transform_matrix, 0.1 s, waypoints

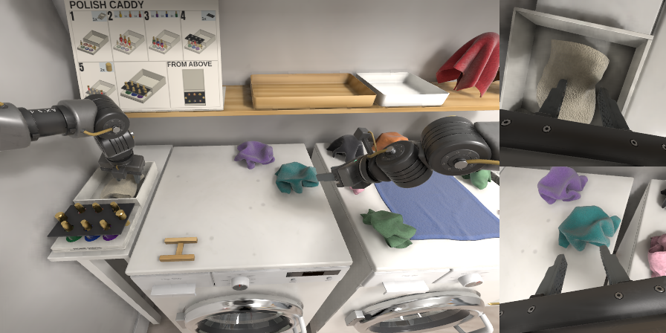R 567 -257 138, 63 35 -70, 48 -88 0, 51. L 664 382 56, 27 28 -92, 4 -96 -28, 47. Base. Head -3 41. Camera 134 -4 557, 75 -4 -66, -5 -100 0
right matrix: 0.610 0.481 0.630 0.567 0.335 -0.877 0.346 -0.257 0.718 0.000 -0.696 0.138; gripper: 0.051
left matrix: 0.963 0.043 0.266 0.664 -0.034 -0.960 0.278 0.382 0.268 -0.276 -0.923 0.056; gripper: 0.047
base: 0.000 0.000 0.000
head: -0.052 0.720

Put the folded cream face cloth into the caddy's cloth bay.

right matrix: 0.610 0.491 0.622 0.567 0.343 -0.871 0.352 -0.257 0.714 -0.001 -0.700 0.138
left matrix: 0.963 0.043 0.267 0.663 -0.034 -0.960 0.278 0.383 0.268 -0.276 -0.923 0.044
head: -0.036 0.709
